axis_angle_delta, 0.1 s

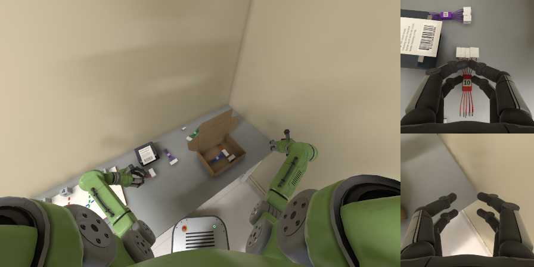R 508 -499 151, 63 -20 -75, -5 -97 22, 37, tips 18 -27 146, 18 27 147, -18 27 147, -18 -27 146. L 388 307 66, 31 -49 -81, -85 -53 -1, 0, tips 18 7 143, 18 -5 142, -18 -15 146, -18 16 146. Base. Head -3 53. Camera 106 -5 830, 60 -4 -80, -6 -100 0

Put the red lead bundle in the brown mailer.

right position: 0.0 0.0 0.0; gripper: 3.7; thumb: 0.0 0.0 0.0; index: 0.0 0.0 0.0; middle: 0.0 0.0 0.0; ring: 0.0 0.0 0.0
left position: -0.2 0.2 1.7; rotation: -0.71 0.43 -0.56 0.3; thumb: 0.0 -1.2 -0.6; index: 0.0 1.6 -0.9; middle: 0.0 2.8 -1.4; ring: 0.0 -2.8 -1.4
